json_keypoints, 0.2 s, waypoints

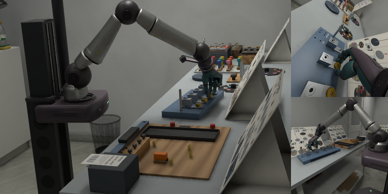R 610 188 55, 0 -2 -100, 36 93 -2, 26, tips 15 27 124, 24 69 125, 6 69 125, -10 40 65, -21 39 59. Base. Camera 717 -1793 568, -19 95 -25, 98 18 -6
{"arm": {"points": [610.9, 190.2, 174.9, 602.1, 166.3, 55.4, 618.7, 209.7, 54.5], "thumb": [15.3, 27.3, 123.5], "index": [23.6, 68.8, 124.9], "middle": [6.3, 68.9, 124.8], "ring": [-9.9, 39.9, 65.2], "little": [-21.5, 39.3, 58.7]}, "base": [0.0, 0.0, 0.000]}

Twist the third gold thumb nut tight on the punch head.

{"arm": {"points": [609.8, 190.6, 174.7, 616.7, 164.3, 55.2, 604.9, 212.2, 54.2], "thumb": [15.0, 24.2, 124.1], "index": [23.6, 68.6, 125.2], "middle": [6.3, 68.8, 125.1], "ring": [-9.7, 40.0, 65.7], "little": [-21.4, 38.5, 59.1]}, "base": [0.5, 0.6, 0.000]}
